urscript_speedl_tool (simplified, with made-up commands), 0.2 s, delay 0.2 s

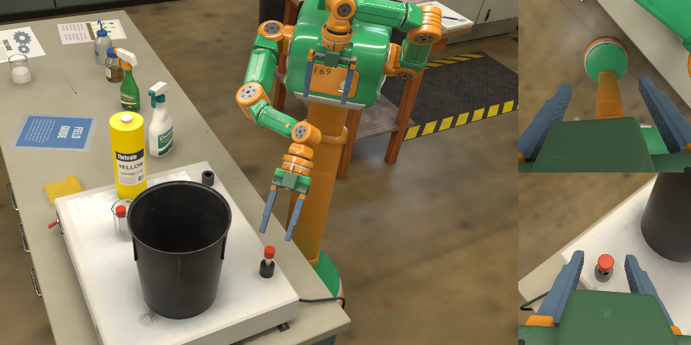R 116 909 881, -25 71 -66, -94 0 35, 48. L 221 718 1161, 0 100 0, -98 0 21, 80. Camera 1904, 6 64 76, 100 -9 0

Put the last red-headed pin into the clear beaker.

right: speedl(in_tool([-0.024, 0.006, 0.064, 0.00, 0.00, 0.00]), a=5)
right: rq_move(101)
left: speedl(in_tool([0.000, 0.000, 0.000, 0.00, 0.00, 0.00]), a=5)
left: rq_move(0)
